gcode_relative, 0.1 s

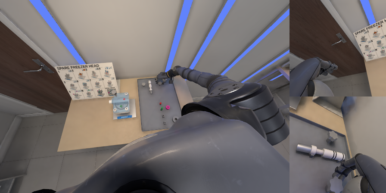R 505 -414 43, 0 0 -100, 77 64 0, 27, tips 15 26 124, 23 68 126, 6 67 125, -10 40 59, -21 39 54. L 414 449 536, 0 0 -100, -100 0 0, 96, tips 15 12 123, 21 -106 124, 4 -106 125, -13 -107 122, -28 -104 102. Base. Head -29 62. Camera 106 -31 791, 41 -22 -89, -48 -88 0

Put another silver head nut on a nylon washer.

T1 G91 G1 X-0.5 Y0.4 Z6.7 A0.0 B0.0 C0.0 S11.9
